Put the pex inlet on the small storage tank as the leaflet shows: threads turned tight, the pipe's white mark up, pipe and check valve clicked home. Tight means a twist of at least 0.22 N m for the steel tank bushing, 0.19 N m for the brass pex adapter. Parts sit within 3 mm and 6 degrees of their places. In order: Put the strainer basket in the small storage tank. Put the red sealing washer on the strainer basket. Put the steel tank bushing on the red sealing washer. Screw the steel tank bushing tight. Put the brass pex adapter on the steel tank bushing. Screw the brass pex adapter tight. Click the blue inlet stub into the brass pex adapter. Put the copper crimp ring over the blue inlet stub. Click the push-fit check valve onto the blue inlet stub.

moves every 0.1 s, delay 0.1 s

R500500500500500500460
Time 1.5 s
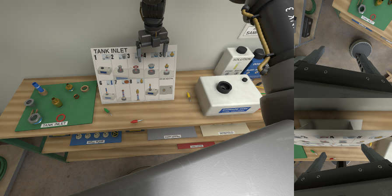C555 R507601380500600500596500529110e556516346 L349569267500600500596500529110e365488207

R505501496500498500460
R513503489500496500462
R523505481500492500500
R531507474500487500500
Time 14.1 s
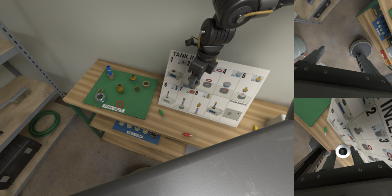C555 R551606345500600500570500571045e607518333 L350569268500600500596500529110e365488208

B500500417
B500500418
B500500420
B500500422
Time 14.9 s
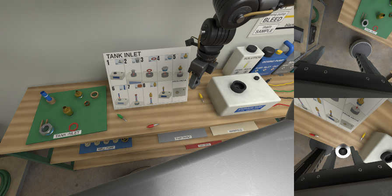C555 R551606345500600500570500571045e607518333 L350569268500600500596500529110e364488208

R499499500 L499500499 B500500447
B500500453
L500500499 B500500460
L500500498 B500500467
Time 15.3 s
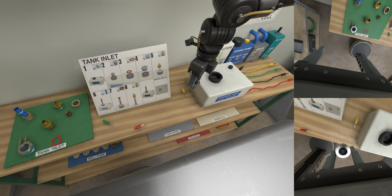C555 R551606345500600500570500571045e607518333 L350569268500600500596500529110e364488208

R499500500 B500500474
B500500482
R498500500 L499500499 B500500490
hold
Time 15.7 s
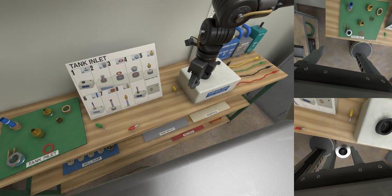C555 R550606345500600500570500571045e607518333 L349569267500600500596500529110e364488207

hold
hold
hold
hold
R508498510
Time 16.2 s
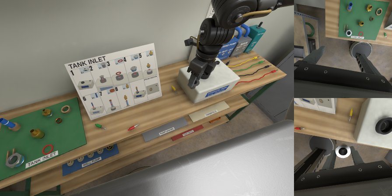C555 R550606345500600500570500571045e607518333 L349569267500600500596500529110e365488207

R516496521
R526494534e514499491
R533494544e509494491
R537495550e506495494
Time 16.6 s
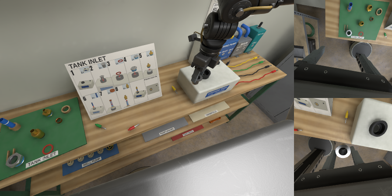C555 R558604355500600499570501571045e611517330 L349569267500600500596500529110e365488207

R538498551e502500499
R537505550e498506504
R535514546e495514509
R528523536
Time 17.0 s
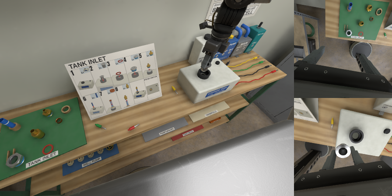C555 R571604373499600499570501571045e611518330 L349569267500600500596500529110e364488207

R518529523
R509527512
R503521504 L500500500
R499511501 L500500499
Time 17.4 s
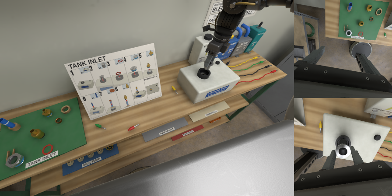C555 R580614384500600499570501571045e609525334 L349569267500600500596500529110e364488207

hold
hold
hold
R500507498
R500514497
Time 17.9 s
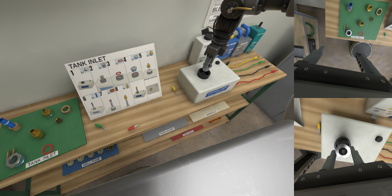C555 R580617384500600500570500571045e609527335 L350569267500600500596500529110e364488207

R500518498
R500517500e503515502
R500516500
R501514499
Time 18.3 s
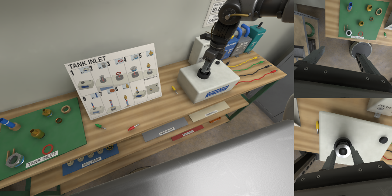C555 R580623384500600500570500571045e610531336 L350569267500600500596500529110e364488207

R500508499
R500503500500500500511
hold
hold
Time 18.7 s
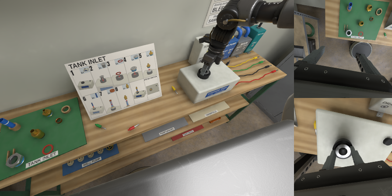C555 R580627384500600500570500571045e610534336 L350569267500600500596500529110e364488207

hold
hold
hold
hold
R487496493501500500460
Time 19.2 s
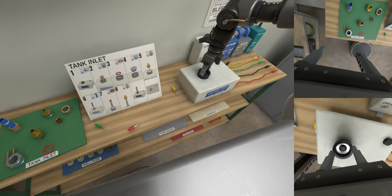C555 R580627384500600499570500571056e610534336 L350569267500600500596500529110e364488207

R473492484501500500460
R458487475500500500460
R448484469499500500460e485488506
R441482466499500500462e477485509
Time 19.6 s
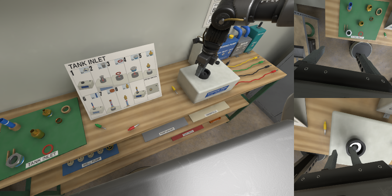C555 R567623377500600500570500571030e609532337 L349569267500600500596500529110e364488207

R440482465e472485511
R440482465e467486512
R442483465e464486512 L500500501
R447485468e464486510
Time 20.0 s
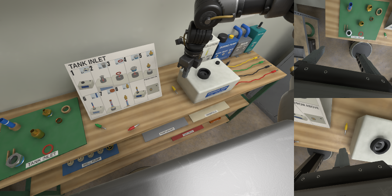C555 R540615361500600500570499571000e594525342 L350569268500600500596500529110e364488207

R455487473
R465490480 L500500499
R477493487
R489497494
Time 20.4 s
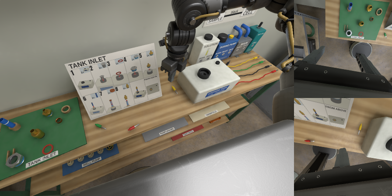C555 R526611353501600500570499571000e582521345 L349569267500600500596500529110e365488207

hold
hold
hold
R500500499
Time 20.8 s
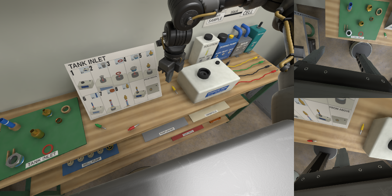C555 R524611352500600500570500571000e581521345 L349569267500600500596500529110e364488207

B500500502
B500500509
B500500521
L499500499 B500500533
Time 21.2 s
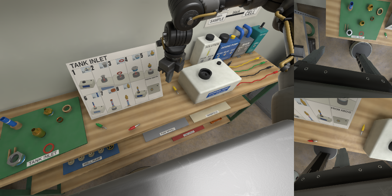C555 R524611352500600500570500571000e581521345 L349569267500600500596500529110e364488207

R498499500 B500500543
L499500498 B500500551
L500500498 B500500559
B500500566
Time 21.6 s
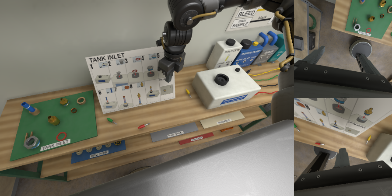C555 R524611352500600500570500571000e581521345 L349569267500600500596500529110e365488207

R500500500 L500500499 B500500573
B500500575
R499500499 B500500578
B500500580
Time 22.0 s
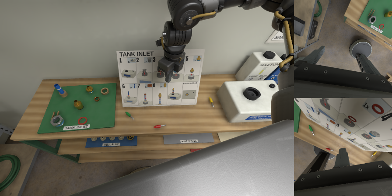C555 R524611352500600500570500571000e585521342 L349569267500600500596500529110e364489211

L500499499 B500500578
B500500576
B500500570
B500500566
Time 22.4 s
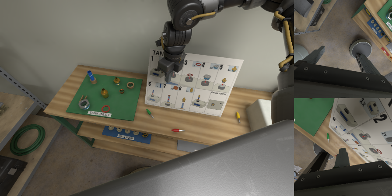C555 R524611352500600500570500571000e581521345 L349569267500600500596500529110e365489207

L501500501 B500500559
R501500500 B500500551
B500500540
R502500500 B500500531
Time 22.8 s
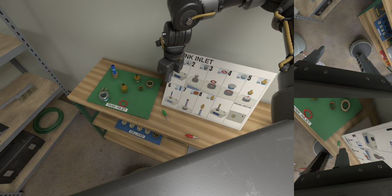C555 R524611352500600500570500571000e583521344 L349569267500600500596500529110e365489209

L502499501 B500500521
B500500510
R502500501 L501499502
hold
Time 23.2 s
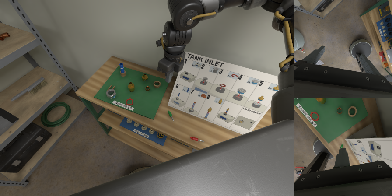C555 R524611352500600500570500571000e581521345 L349569267500600500596500529110e365488207

R501500500
hold
hold
hold
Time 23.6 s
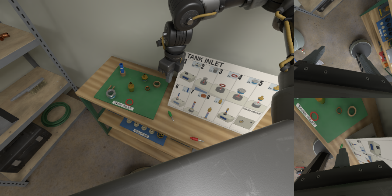C555 R525611352500600500570500571000e581521345 L349569267500600500596500529110e365488207

hold
R489504501e486494501
R476510501e471495504
R460516502e456502507
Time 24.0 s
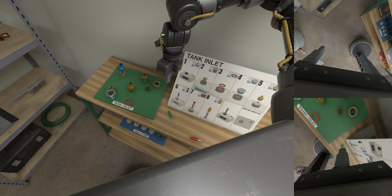C555 R520612352500600500570500571000e575520346 L349568267500600500596500529110e364488207

R450521502
R445526502
R445529503
R447533503
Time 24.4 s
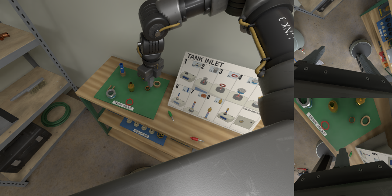C555 R499622354501600499570500571000e554527349 L349569267500600500596500529110e365488207

R450536502
R454541501
R461544502
R473544501
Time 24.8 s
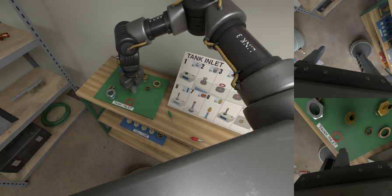C555 R480638355501600499570500571000e534541348 L349569267500600500596500529110e365488207

R483540501
R493530501
R498521500
R501511501
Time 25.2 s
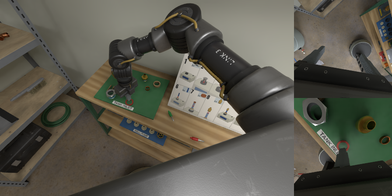C555 R475652355500600499570500571000e527551346 L349568267500600500596500529110e365488207

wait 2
R500500500
hold
R500501499
R500503499
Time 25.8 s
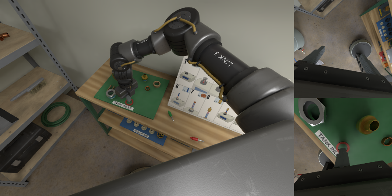C555 R475653355500600500570500571000e527552346 L349568267500600500596500529110e365488207

R500504499
R500505500
R500505500
R500505500
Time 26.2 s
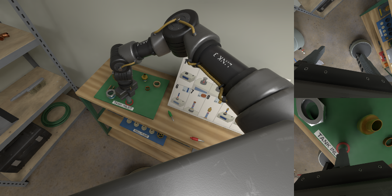C555 R475655355500600500570500571000e527554346 L349569267500600500596500529110e365488207

R500505500
R500505500
R500504500
R500503500
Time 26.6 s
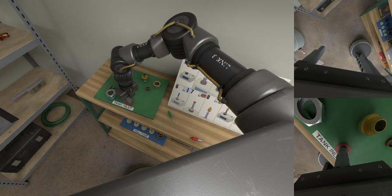C555 R475657355500600500570500571000e527555346 L349569267500600500596500529110e365488207

R501503500
R501504500
R500504500
R500504500
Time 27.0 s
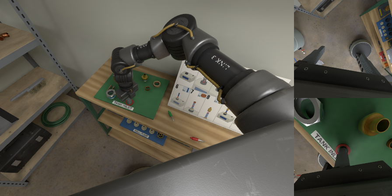C555 R476658355500600500570500571000e526556346 L349568267500600500596500529110e365488207

R500500500500500500511
hold
hold
hold
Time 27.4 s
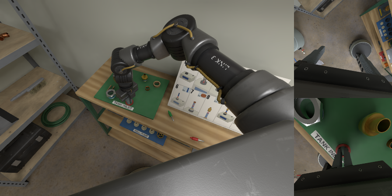C555 R476658355500600500570500571008e527556346 L349569267500600500596500529110e365488207

hold
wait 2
R500498500
R501487500
R504474499
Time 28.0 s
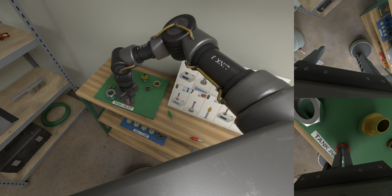C555 R476658355500600500570500571008e527556346 L349569267500600500596500529110e365488207

R516462497
R529456494
R543458492e547466511
R553465490e552468508
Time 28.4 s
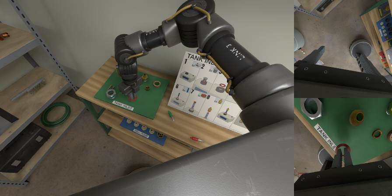C555 R483642353500600500570500571008e535547348 L349569267500600500596500529110e365488207

R559474489
R561479488
R562482488
R561484488e559486495
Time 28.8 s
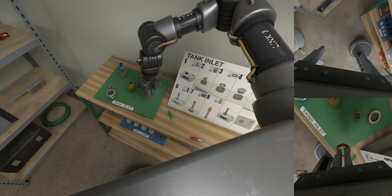C555 R507631349500600500570500571008e558536351 L349568267500600500596500529110e365488207

R555487489e553487492
R546490490
R533493493
R521495496
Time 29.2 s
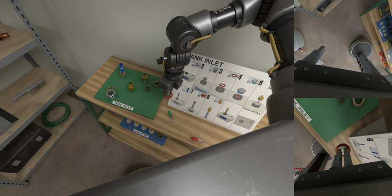C555 R528626344500600500570500571008e583531347 L349568267500600500596500529110e364488207

R511498498
hold
hold
hold
B500500497
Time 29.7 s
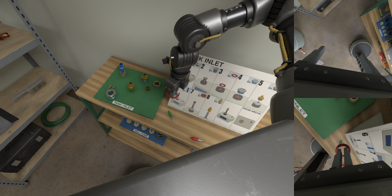C555 R531625343500600500570500571008e586530346 L349568267500600500596500529110e365488207

B500500489
B500500477
R501500500 L501500501 B500500465
R502500500 L502499502 B500500454
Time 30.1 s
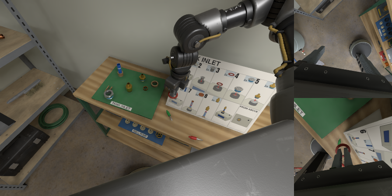C555 R531625343500600500570500571008e588530345 L349568268500600500596500529110e365488210

R502500500 B500500445
L501499501 B500500437
B500500430
R501500500 B500500425
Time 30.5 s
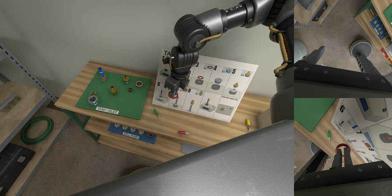C555 R532625343500600500570500571008e590530344 L350568268500600500596500529110e364488212

L501500501 B500500424
B500500422
B500500423
B500500428
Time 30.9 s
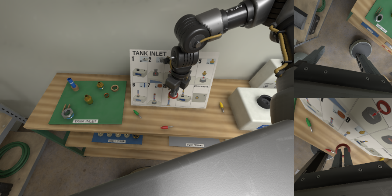C555 R532625343500600500570500571008e590530344 L350568268500600500596500529110e364488212

B500500432
B500500439
B500500446
L500500499 B500500457
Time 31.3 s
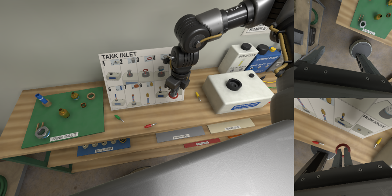C555 R532625343500600500570500571008e589530344 L350568268500600500596500529110e364488210

B500500468
R498499499 L499500498 B500500479
L499500498 B500500491
L499500498
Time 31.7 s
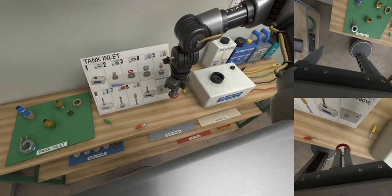C555 R531625343500600500570500571008e586530346 L349568268500600500596500529110e364488207

R499500500
hold
hold
hold
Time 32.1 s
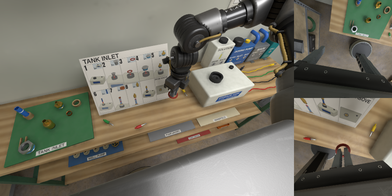C555 R531625343500600500570500571008e586530346 L349568267500600500596500529110e365488207

R513497506
R527494514
R544491523
R555490529
